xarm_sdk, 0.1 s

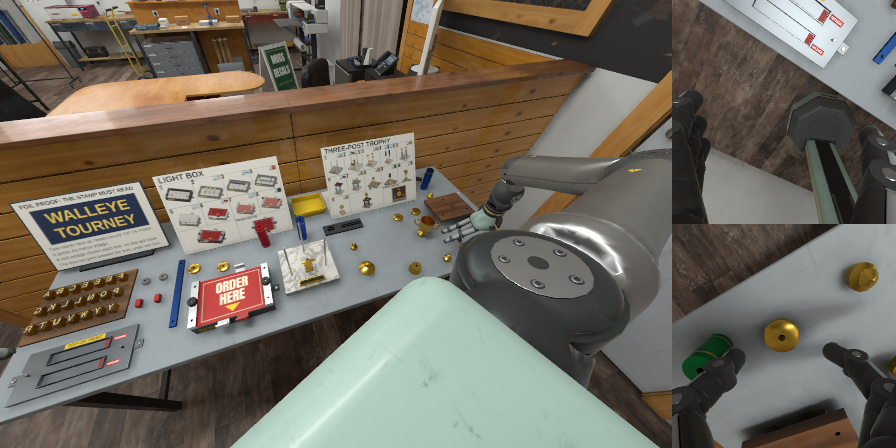R 184 -766 66, -1 1 -100, 70 71 0, 66, tips 0 -43 145, 23 103 129, 0 41 146, -23 101 131. L 543 418 292, 0 0 -100, 11 -99 0, 126, tips 0 76 145, 23 -74 147, 0 -74 147, -23 -74 147. Base. Camera 114 -52 733, 51 -42 -75, -63 -77 0
right.set_servo_cartesian([184.3, -765.8, 66.1, 180.0, -0.6, 135.5])
right.set_gripper_position(447)
right.move_thumb(0.0, -42.8, 144.9)
right.move_index(23.0, 102.9, 128.8)
right.move_middle(0.0, 41.2, 146.4)
right.move_ring(-23.0, 100.6, 131.0)
left.set_servo_cartesian([542.7, 418.2, 292.1, 180.0, 0.0, 6.4])
left.set_gripper_position(850)
left.move_thumb(0.0, 75.7, 144.9)
left.move_index(23.0, -74.0, 146.6)
left.move_middle(0.0, -74.0, 146.6)
left.move_ring(-23.0, -74.0, 146.6)
base.move(0.0, 0.0, 0.0)

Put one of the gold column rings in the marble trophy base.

right.set_servo_cartesian([183.3, -767.4, 60.5, 180.3, -0.3, 134.7])
right.set_gripper_position(450)
right.move_thumb(0.0, -42.7, 144.9)
right.move_index(23.0, 103.6, 129.1)
right.move_ring(-23.0, 103.0, 128.7)
left.set_servo_cartesian([542.7, 418.6, 291.8, 179.9, 0.0, 6.4])
